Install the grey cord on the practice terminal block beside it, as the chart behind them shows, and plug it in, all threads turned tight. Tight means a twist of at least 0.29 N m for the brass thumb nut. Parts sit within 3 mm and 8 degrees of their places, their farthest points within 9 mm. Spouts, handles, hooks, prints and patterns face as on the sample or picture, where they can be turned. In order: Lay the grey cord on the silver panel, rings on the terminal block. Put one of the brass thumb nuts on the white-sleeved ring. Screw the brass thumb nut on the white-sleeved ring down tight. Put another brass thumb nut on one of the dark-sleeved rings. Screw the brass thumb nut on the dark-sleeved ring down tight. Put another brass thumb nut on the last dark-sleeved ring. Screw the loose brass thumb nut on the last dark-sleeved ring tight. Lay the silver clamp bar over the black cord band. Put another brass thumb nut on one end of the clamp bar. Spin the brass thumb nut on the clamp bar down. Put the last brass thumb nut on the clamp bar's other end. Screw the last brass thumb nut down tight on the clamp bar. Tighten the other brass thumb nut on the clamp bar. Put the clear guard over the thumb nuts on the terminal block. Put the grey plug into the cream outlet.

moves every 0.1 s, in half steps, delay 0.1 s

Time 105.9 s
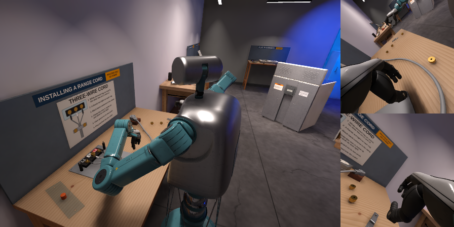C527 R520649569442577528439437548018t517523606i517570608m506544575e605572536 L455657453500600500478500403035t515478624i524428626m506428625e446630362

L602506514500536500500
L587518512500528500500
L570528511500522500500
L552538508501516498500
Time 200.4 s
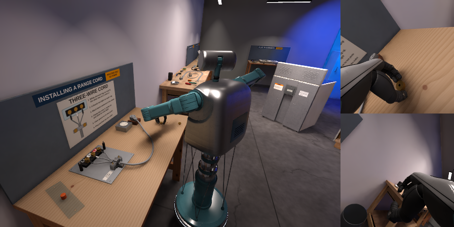C527 R610649637456577547460437567018t517523606i517570608m506544575e678572576 L486677559500600500592500461035t515478624i524429626m506428625e470621488

Lt500495500i500507500m500505500
Lt500496500i500507500m500505500
Lt500496500i500507500m500505500
Lt500496500i499507499m500505500
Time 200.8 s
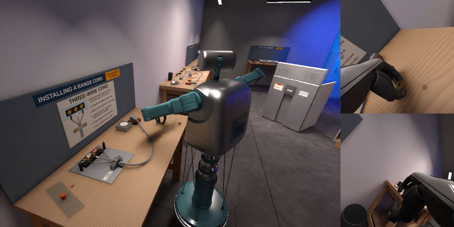C527 R610649637456577547460437567018t517523606i517570608m506544575e678572576 L486677559500600500592500461021t515472625i524438626m506435626e470621488

Lt500501500i499501499m500505500
Lm500506500
Lt500496499i499504499m500501499
Lt501489498i499507499m500501499
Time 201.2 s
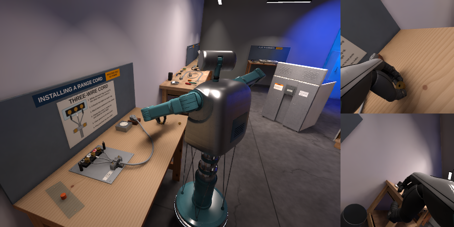C527 R610649637456577547460437567018t517523606i517570608m506544575e678572576 L486677559500600500592500461020t515474625i524439626m506440626e470621488

Lt501484496i499508498m500503498
hold
Lm500505498
hold
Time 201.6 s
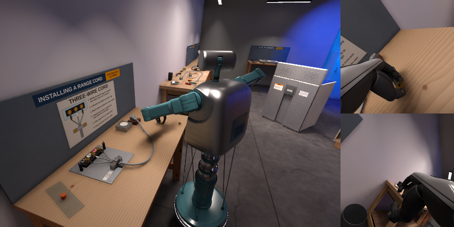C527 R610649637456577547460437567018t517523606i517570608m506544575e678572576 L486677559500600500592500461017t515471624i524440626m507439625e470621488

Li498508498
hold
Li498509497m499506497
L500494500t502486496
L499482498500498500500
